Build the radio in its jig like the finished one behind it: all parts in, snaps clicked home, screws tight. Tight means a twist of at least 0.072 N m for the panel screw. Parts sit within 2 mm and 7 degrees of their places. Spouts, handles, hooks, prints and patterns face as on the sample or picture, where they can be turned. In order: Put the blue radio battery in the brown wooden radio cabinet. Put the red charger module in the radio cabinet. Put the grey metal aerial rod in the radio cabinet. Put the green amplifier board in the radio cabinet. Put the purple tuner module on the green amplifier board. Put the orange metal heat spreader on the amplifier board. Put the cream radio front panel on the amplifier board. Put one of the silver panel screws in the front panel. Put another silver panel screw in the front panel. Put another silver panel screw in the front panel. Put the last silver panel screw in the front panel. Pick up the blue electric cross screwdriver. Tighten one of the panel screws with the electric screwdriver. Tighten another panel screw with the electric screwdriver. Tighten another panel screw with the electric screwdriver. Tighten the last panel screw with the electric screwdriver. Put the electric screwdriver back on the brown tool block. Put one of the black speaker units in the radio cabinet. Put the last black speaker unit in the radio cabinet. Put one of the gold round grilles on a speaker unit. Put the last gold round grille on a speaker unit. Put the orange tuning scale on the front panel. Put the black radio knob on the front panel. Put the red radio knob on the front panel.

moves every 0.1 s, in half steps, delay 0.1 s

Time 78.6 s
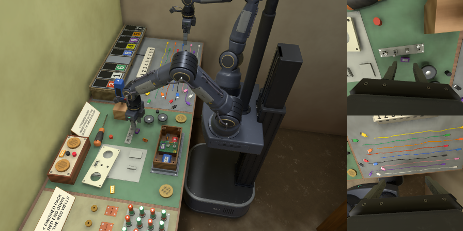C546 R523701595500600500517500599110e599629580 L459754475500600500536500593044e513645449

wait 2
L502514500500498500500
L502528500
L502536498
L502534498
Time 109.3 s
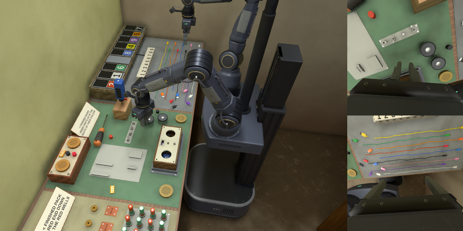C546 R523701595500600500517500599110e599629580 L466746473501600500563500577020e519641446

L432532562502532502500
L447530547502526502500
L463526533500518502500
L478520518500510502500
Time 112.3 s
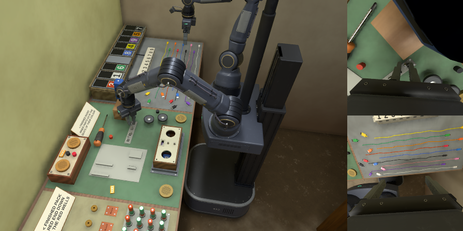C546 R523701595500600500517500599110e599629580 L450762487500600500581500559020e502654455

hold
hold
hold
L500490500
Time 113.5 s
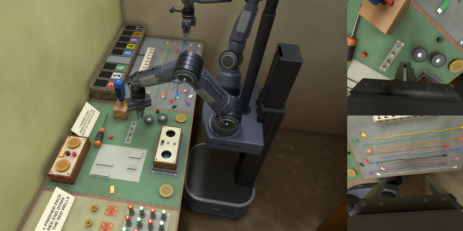C546 R523701595500600500517500599110e599629580 L467745480499600500595501531008e520640443

L575484467500538498500
L575488467500538500500
L577492467500540500500
L567498472498534500500
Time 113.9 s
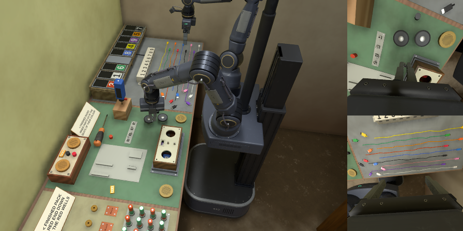C546 R523701595500600500517500599110e599629580 L484742473499600500600501502008e534635436

L554500479498526500500
L540504484500518498500
L527506489500512498500
L515506493500508500500
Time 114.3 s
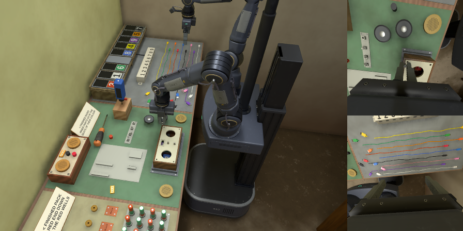C546 R523701595500600500517500599110e599629580 L493743469500600500599500487008e540633434

L506504497
hold
L502500498500500500500
hold
hold
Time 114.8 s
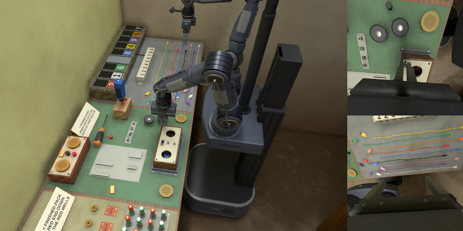C546 R523701595500600500517500599110e599629580 L493744469500600500599500485008e540633434

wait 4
L502500500
L504504500
L504508500
L502508500
L502510498
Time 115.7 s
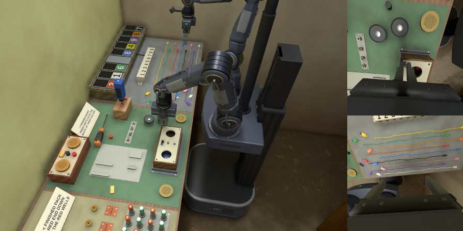C546 R523701595500600500517500599110e599629580 L493745469500600500599500485008e539633434

L502510498
L502510500
L502510500
L502508500
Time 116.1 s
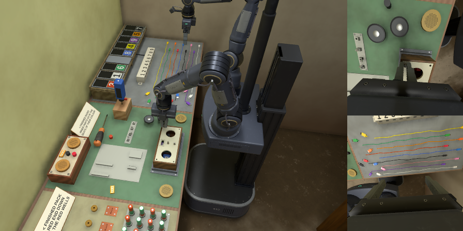C546 R523701595500600500517500599110e599629580 L493747469500600500599500485008e538634434

L502506498
hold
hold
hold
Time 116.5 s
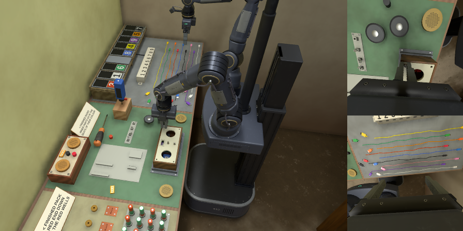C546 R523701595500600500517500599110e599629580 L493749469500600500599500485008e536634434

hold
hold
L502500500500500500512
hold
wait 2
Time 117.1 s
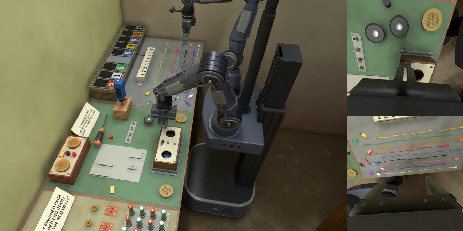C546 R523701595500600500517500599110e599629580 L493749469500600500599500485008e536634434

hold
hold
L500490500
L502478500
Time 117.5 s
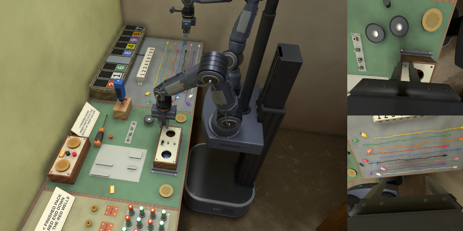C546 R523701595500600500517500599110e599629580 L493749469500600500599500485020e537634434

L494468501
L475466506
L449474511
L424492517
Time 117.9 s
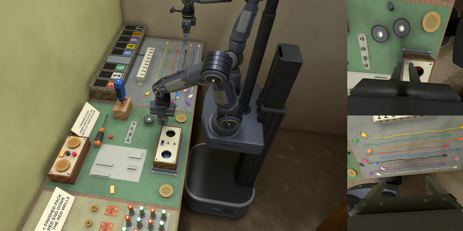C546 R523701595500600500517500599110e599629580 L490742470500600500599500485020e537634434

L408510521
L399522523500502500500
L401530523
L406536521
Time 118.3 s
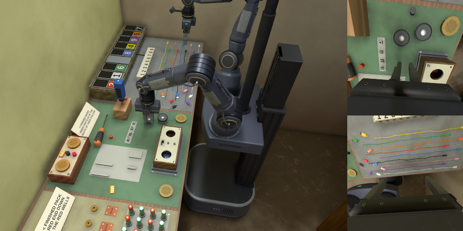C546 R523701595500600500517500599110e599629580 L469745475501600500599499484020e519642440

L420536517
L441534512
L463528509
L482520504
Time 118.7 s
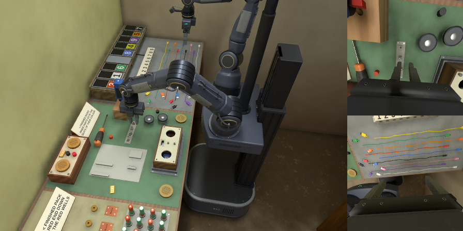C546 R523701595500600500517500599110e599629580 L455752478501600500599499484020e509649443

L492514501
L496508500
L500504500
hold
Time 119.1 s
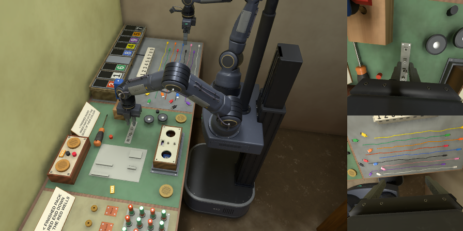C546 R523701595500600500517500599110e599629580 L452756479500600500599500484020e506652445

hold
hold
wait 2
L500506498
L500512498
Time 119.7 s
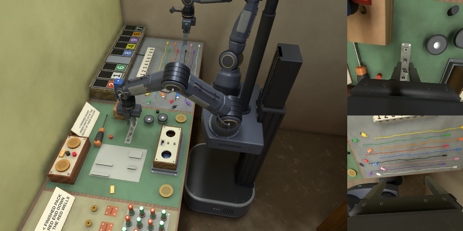C546 R523701595500600500517500599110e599629580 L452756479500600500599500484020e506652445

L502518498
L502520500
L502518500
L502512500
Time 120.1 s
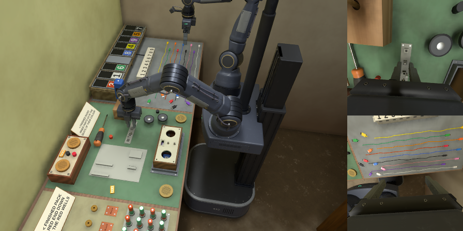C546 R523701595500600500517500599110e599629580 L451760479500600500599500484020e504654445

L502506498
L502502498
hold
L502500500
hold
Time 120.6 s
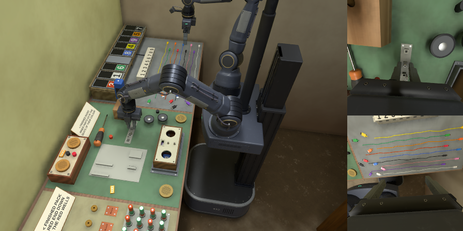C546 R523701595500600500517500599110e599629580 L452762479500600500599500484020e503655445

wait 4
L500498500500500500480
hold
hold
hold
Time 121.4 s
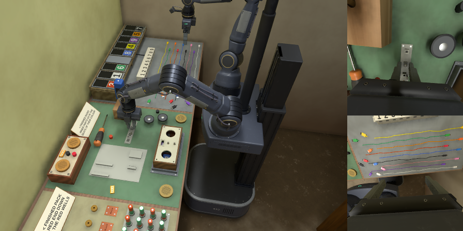C546 R523701595500600500517500599110e599629580 L451762479500600500599500484014e503655445

L502498498
hold
L502490498
L502474500
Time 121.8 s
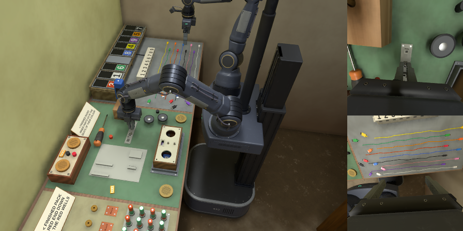C546 R523701595500600500517500599110e599629580 L451761479500600500599500484008e504654445

L512456499
L527446494500504500500
L549446489500506500500
L572452485500508500500
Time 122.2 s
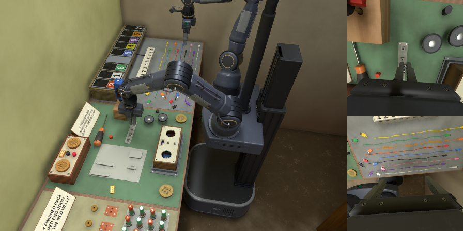C546 R523701595500600500517500599110e599629580 L455752478500600500598500483008e508650444

L588462482500510500500
L594468481500512500500
L598474479500512498500
L598480479500512498500
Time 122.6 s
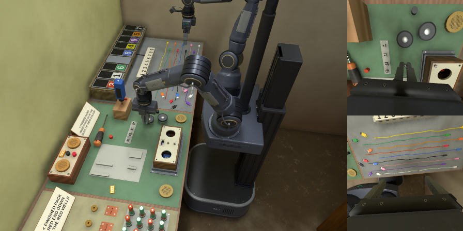C546 R523701595500600500517500599110e599629580 L476744474499600500597501474008e527638437

L598486479500512498500
L598490479500512500500
L598492481500512500500
L592496483500510498500
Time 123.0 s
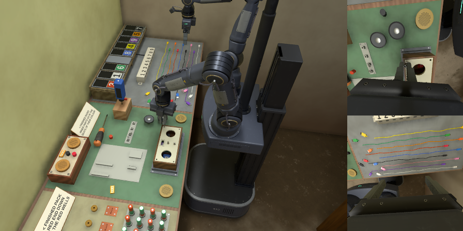C546 R523701595500600500517500599110e599629580 L497742469499600500594501466008e544632432

L580500483500508498500
L560504486500506500500
L541508492500506500500
L525508494
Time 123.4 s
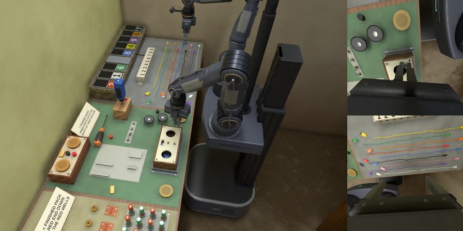C546 R523701595500600500517500599110e599629580 L510742467499600500592501461008e554630431

L512506497
L506504499
L504504500
hold
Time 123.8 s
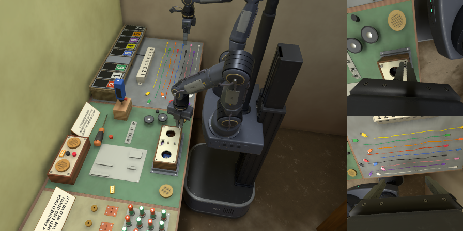C546 R523701595500600500517500599110e599629580 L512744466500600500592500460008e556630431

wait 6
L500500498
L500504498
L500506500
L502510500
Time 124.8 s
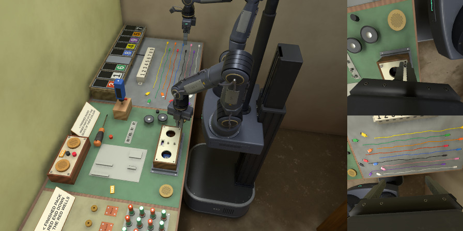C546 R523701595500600500517500599110e599629580 L512744466500600500592500460008e555630431

L502510500
L502510500
L500510500
L500510498
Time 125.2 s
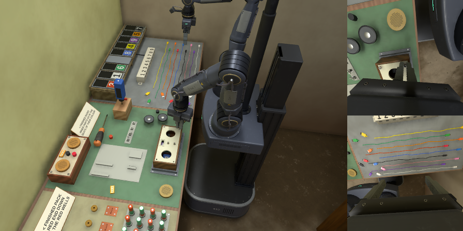C546 R523701595500600500517500599110e599629580 L512747466500600500592500460008e552631431

L502508500
L502506500
hold
hold
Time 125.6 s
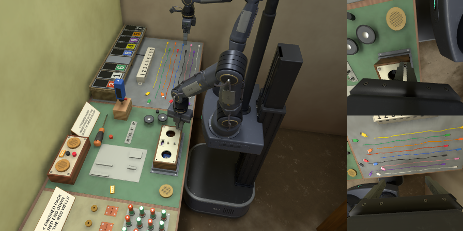C546 R523701595500600500517500599110e599629580 L512749466500600500592500460008e550631431

L500500500
hold
hold
L500498500500500500512
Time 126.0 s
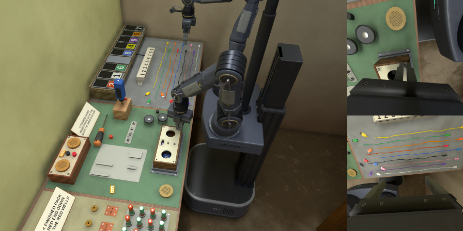C546 R523701595500600500517500599110e599629580 L512749466500600500592500460008e550631431

hold
hold
hold
hold
hold
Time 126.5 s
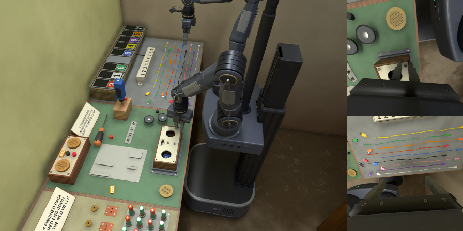C546 R523701595500600500517500599110e599629580 L512749466500600500592500460020e550631431

L502492498
L502478498
L494470499
L478468502
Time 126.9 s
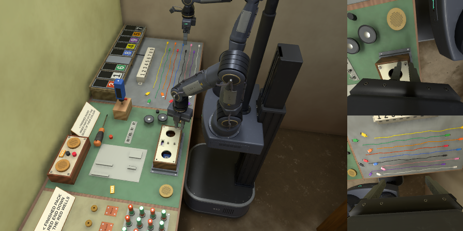C546 R523701595500600500517500599110e599629580 L512746466500600500592500460020e553631431

L452476501
L426488501
L409498501
L405506503500502500500
